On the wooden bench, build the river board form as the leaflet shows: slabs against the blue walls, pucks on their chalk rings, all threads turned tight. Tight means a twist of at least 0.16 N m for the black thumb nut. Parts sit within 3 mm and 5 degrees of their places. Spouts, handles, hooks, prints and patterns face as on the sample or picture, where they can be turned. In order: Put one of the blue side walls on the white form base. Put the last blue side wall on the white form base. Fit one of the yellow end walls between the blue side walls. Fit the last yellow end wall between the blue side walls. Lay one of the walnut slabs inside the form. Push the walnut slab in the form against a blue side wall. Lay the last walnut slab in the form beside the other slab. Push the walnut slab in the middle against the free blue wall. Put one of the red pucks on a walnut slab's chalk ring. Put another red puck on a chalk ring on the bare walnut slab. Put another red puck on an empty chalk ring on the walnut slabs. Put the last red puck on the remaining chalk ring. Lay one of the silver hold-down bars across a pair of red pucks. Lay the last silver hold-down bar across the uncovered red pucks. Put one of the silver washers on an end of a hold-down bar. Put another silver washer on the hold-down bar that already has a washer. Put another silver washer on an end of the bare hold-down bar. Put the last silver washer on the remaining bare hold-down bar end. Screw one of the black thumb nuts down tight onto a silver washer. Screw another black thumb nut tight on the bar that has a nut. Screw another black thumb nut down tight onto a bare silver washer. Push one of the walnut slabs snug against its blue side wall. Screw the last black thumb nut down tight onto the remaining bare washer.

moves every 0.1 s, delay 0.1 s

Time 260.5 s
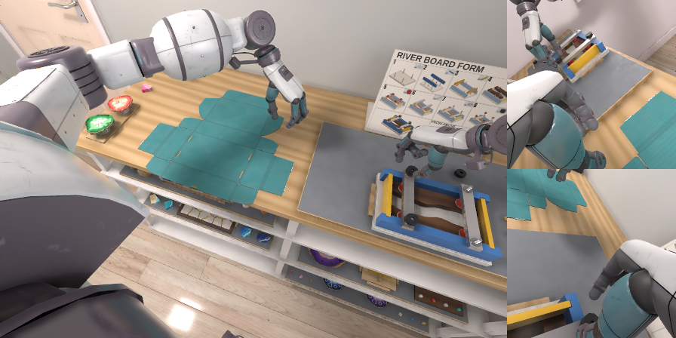C554 R612637356500600500455500589025t521526654i522588655m509554592e641604225 L526629397500600500416500554034t521469654i530415655m505415655e409573360

R490500516
R496500518t500504499
R505501518
R511501516t497504499
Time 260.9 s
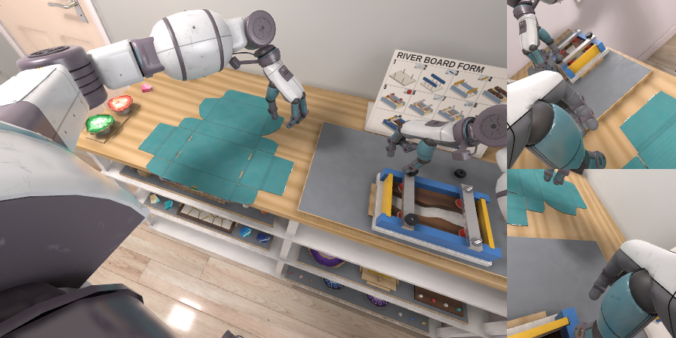C554 R609637362500600499455500589023t525528654i522588655m509554592e639604231 L526629397500600500416500554034t521469654i530415655m505415655e409572360

R517501510t496502499
R520501504t496500500
R519501496
R517501489t497496501
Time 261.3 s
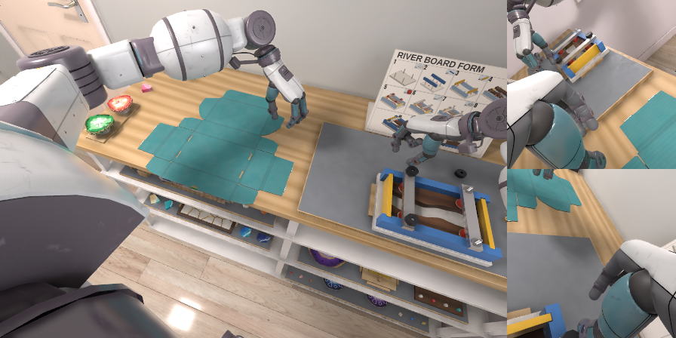C554 R615637365500600500455500589017t522534652i522588655m509554592e638603234 L526629396500600500416500554034t521469654i530415655m505415655e409572359

R510501483t499494501
R504500481t500494501
R496500482t501494501
R490501484t502495501
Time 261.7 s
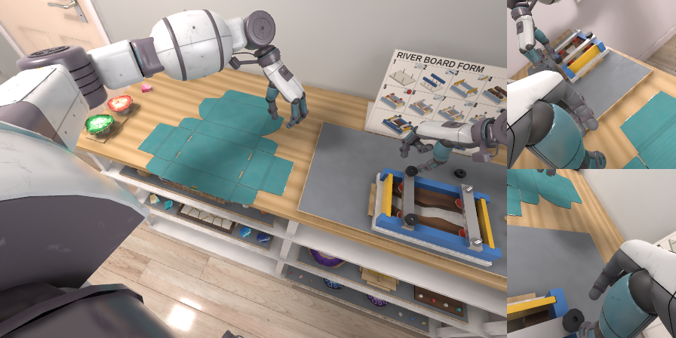C554 R618637359500600500455500589021t518530653i522588655m509554592e640603229 L526629396500600500416500554034t521469654i530415655m505415655e409573359

R484501490t503496501
R481501496
R482500504t502500500
R484501510t502502500
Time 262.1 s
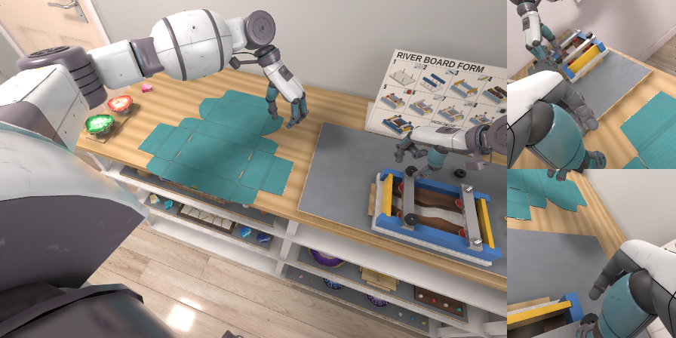C554 R612637356500600500455500589026t521525654i522588655m509554592e641604225 L526629397500600500416500554034t521469654i530415655m505415655e409572360

R490500516t501503500
R496500519t500505499
R505500519t499505499
R511501516t497505499
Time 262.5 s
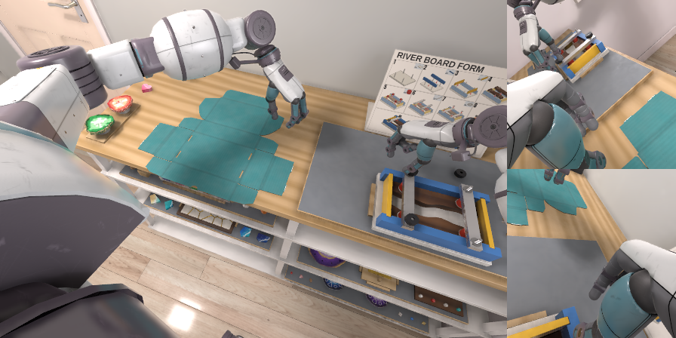C554 R608637362500600499455500589024t525527654i522588655m509554592e638605231 L526629397500600501416500554034t521469654i530415655m505415655e409572360

R518501510t495503499
R519501504
R519500496t496499500
R516501489t497496501
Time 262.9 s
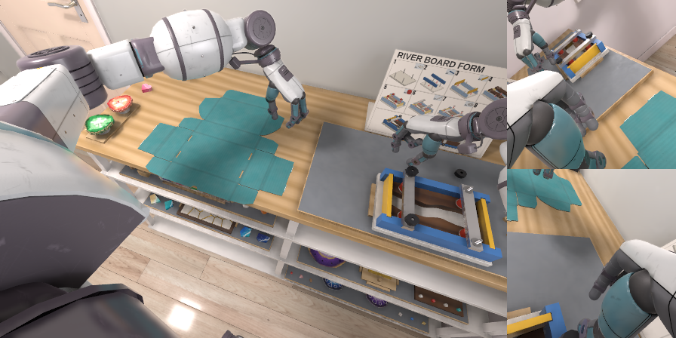C554 R615637365500600499455500589017t522534652i522588655m509554592e638603234 L526629396500600500416500554034t521469654i530415655m505415655e409572359

R511501483t498494501
R504501481t500494501e508498481
R496501482t501494501
R489501484t502495501
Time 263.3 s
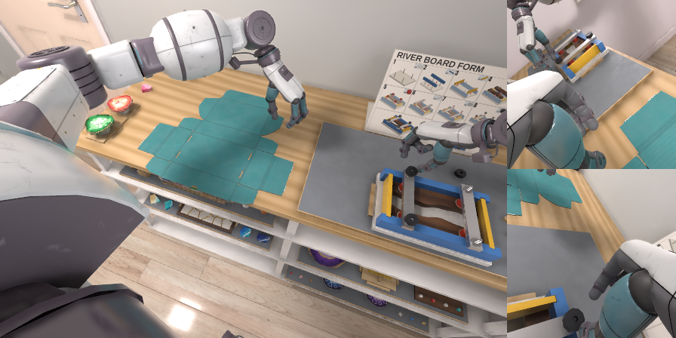C554 R618637359500600500455500589021t518530653i522588655m509554592e640603229 L526629396500600500416500554034t521469654i530415655m505415655e409572359

R484500490t503497501
R482500497t504498501
R482500505t504500500
R484501510t502502500
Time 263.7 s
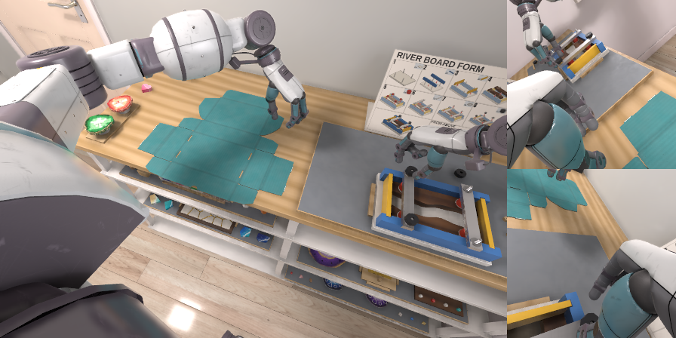C554 R612637356500600500455500589025t521525654i522588655m509554592e641604225 L526629396500600500416500554034t521469654i530415655m505415655e409572360

R490500516t501503500
R496501519t500505499
R504501519t499505499
R511501517t497505499
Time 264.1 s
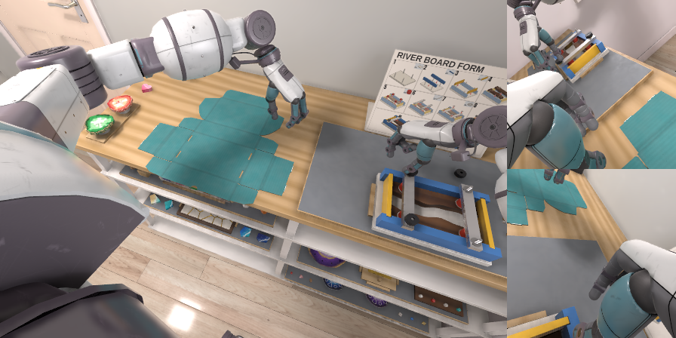C554 R608637362500600499455500589024t525527654i522588655m509554592e639604231 L526629396500600501416500554034t521469654i530415655m505415655e409572360

R519501514t495503499
R523502510t496501500
R523502499t497499500
R520501488t500498501
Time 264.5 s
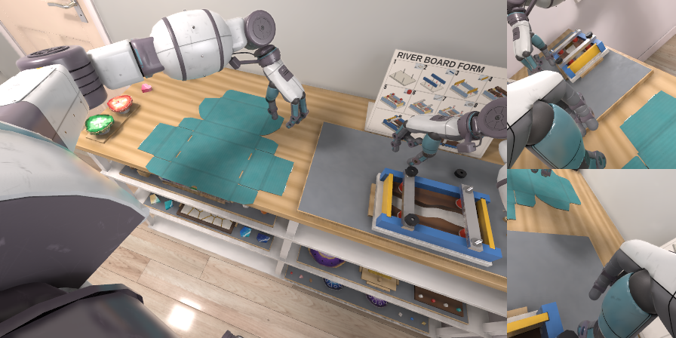C554 R616638367500600499455500589020t521531653i522588655m509554592e638603235 L526629396500600500416500554034t521469654i530415655m505415655e409572359

R513500478
R505499474
R495499475t501499500
R488501479
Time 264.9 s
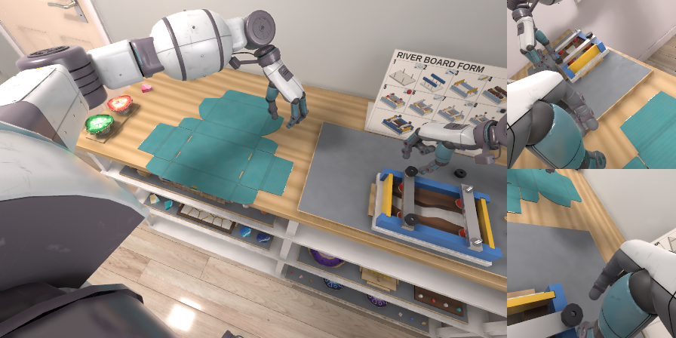C554 R620638358500600500455500589022t521529654i522588655m509554592e641603228 L526629396500600500416500554034t521469654i530415655m505415655e409572359

R489505489
R496508497
R500507501
hold
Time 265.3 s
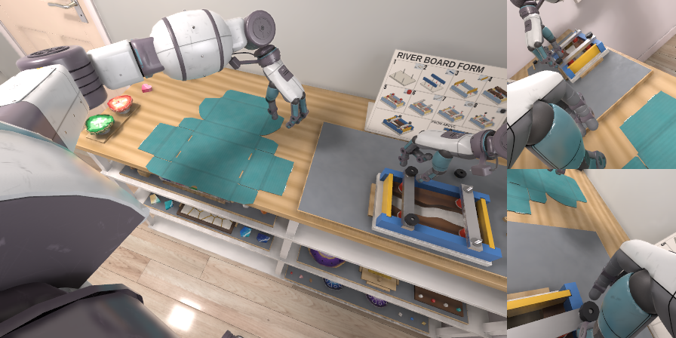C554 R617640354500600500455500589022t521529653i522588655m509554592e641604223 L526629396500600500416500554034t521469654i530415655m505415655e409572359

hold
hold
R500496500
R498493499
